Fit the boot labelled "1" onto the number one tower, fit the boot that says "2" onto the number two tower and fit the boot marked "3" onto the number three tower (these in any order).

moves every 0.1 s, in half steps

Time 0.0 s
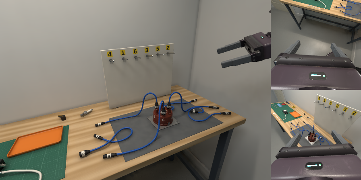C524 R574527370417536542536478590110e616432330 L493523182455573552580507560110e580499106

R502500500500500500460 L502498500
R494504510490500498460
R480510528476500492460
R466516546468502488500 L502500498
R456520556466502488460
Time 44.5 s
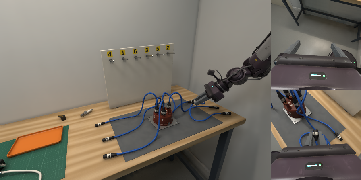C524 R574591403433570524524490597019e607488339 L493570182455573552580507560110e580545106

Re560486496
Re560490496
R498492498504498498500e544488492
R490474492512494488500e480474472
R476454486520490480500e432458448
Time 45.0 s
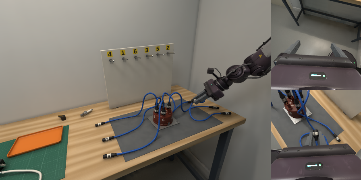C524 R573588403436573526520483596019e617483335 L493569182455573551580507560110e580545106

R456440476524488478500
R446434470528488478500
R450442470530490480500
R458456476530486484500
R476476488532472482500
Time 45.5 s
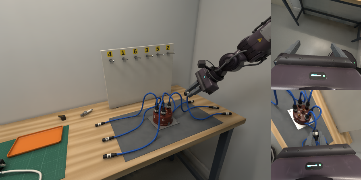C524 R559573396446575539502454589019e598472314 L492570182456573552580507560110e580545106

R494492498534456476500e472504484
R502500502540444472500e474508496
R502500502544438468500
R502498500546434466500
R502498500548434466500e468514496
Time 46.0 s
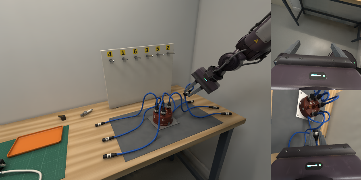C524 R559573396446575539443434549019e589475311 L493570182455573552580507560110e580546106

R502498500548434466500
R502498500548434466500
R502500500548434466500e470516496
R502500500546436466500
R502500500540444470500
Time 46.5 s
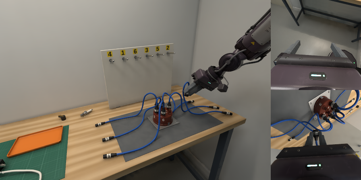C524 R559573396446575539416452475019e580479310 L493570182455573552580507560110e580546106

R496496498536454474500
R476482486534468480500e470506458
R454472474532482486500e462502426
R434476466534486490500e454512410
R426492460534486492500e452526414
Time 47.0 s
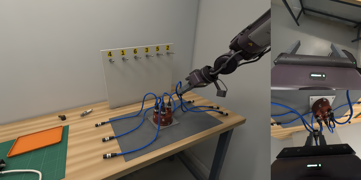C524 R547569390447569550420480443019e571482296 L493570182455573552580507560110e580545106

R432524466532484494500e466524444
R446552474530482496500e484516484
R468558486530480498500e482520512
R486546494526480500500e476528522
R498526496514488500500e484520516
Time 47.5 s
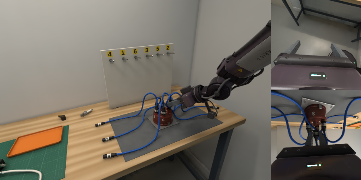C524 R536581385440556557431499428019e563488291 L493570182456573552580507560110e580545106

hold
hold
R502498500500500500500
hold
hold
R504506500502502502500
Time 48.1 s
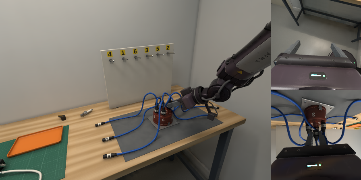C524 R536581384440556557431500427019e563489292 L492570182455573552580507560110e580546106

R506512498
R508512496502502500500
R508508496
R502502500
R498500506
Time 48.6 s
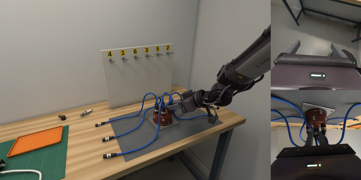C524 R537583384440554559430501428019e562491291 L492570182456573552580507560110e580546106

R498500508
R500502508
R502508504
R502514502
R502520500e496506512
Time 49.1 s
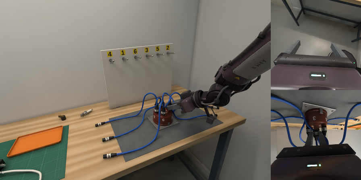C524 R536585385440554559430501428019e561492293 L493570182455573552580507560110e580545106

R502524502498500500500
R502526502496500498500
R502528502496500496500
R502530502
R502536502494500494500e484524500
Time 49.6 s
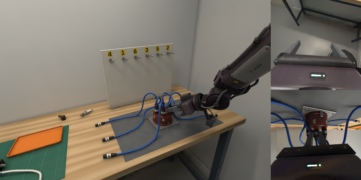C524 R536587385439553559430501428019e560494295 L493570181455573552580507560110e580545106

hold
hold
R502520502494502496500e494510494
R502512502496502498500e490512486
R502506500498500498500
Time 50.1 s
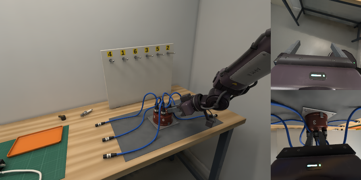C524 R536588385440554559430500428019e558496293 L493570182455573552580507560110e580545106

R502500500500500500500
hold
R502498502
hold
hold
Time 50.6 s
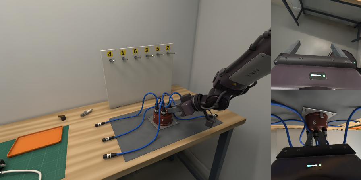C524 R536588385440554559430500428019e558496292 L492570182456573552580507560110e580545106

hold
R502490502
R502480502
R502470502502500502500
R502462502
R502470502
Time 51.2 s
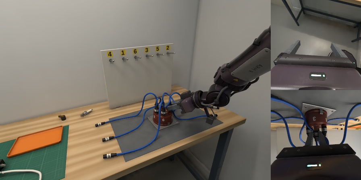C524 R536583385440553559430501428019e559494290 L493569182456573552580507560110e580545106

hold
R502504502
hold
hold
hold
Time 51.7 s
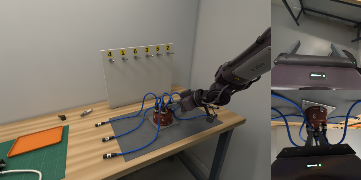C524 R536583385440553559430500428019e559494290 L492570182456573552580507560110e580545106

R506502496
R506506494500500502500
R504506498
R502504504
R500502504
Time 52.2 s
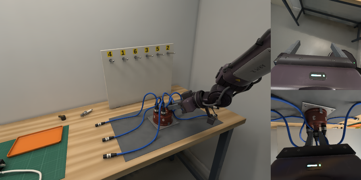C524 R537584384439553559430500428019e558495290 L492570182455573552580507560110e580545106

R500502504
R502506502
R502514500e500504508
R502520500e498506510
R504522500498500498500e494510510
